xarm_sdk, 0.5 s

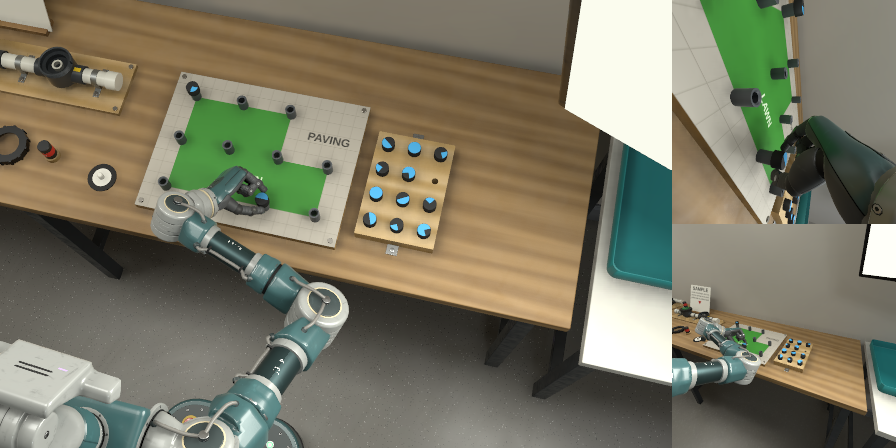R 575 -58 61, 9 -68 -72, 99 14 0, 19, tips 14 24 124, 16 70 125, 7 45 63, -10 43 56, -22 42 51. Base. Camera 85 -434 1489, 31 14 -94, 24 -97 -6
arm.set_servo_cartesian([575.0, -58.4, 61.3, -179.9, 43.7, 98.0])
arm.set_gripper_position(164)
arm.move_thumb(14.4, 24.2, 124.3)
arm.move_index(15.6, 70.2, 124.9)
arm.move_middle(6.6, 45.4, 62.7)
arm.move_ring(-10.2, 42.8, 56.2)
arm.move_little(-22.0, 41.8, 50.7)
base.move(0.0, 0.0, 0.0)

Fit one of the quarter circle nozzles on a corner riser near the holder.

arm.set_servo_cartesian([576.6, -100.9, 95.2, -179.9, 45.5, 102.3])
arm.set_gripper_position(185)
arm.move_thumb(14.9, 22.2, 124.3)
arm.move_index(15.6, 71.6, 124.9)
arm.move_middle(6.6, 43.3, 73.1)
arm.move_ring(-10.1, 40.5, 62.3)
arm.move_little(-21.6, 39.7, 56.7)
base.move(-0.1, -0.2, 0.0)
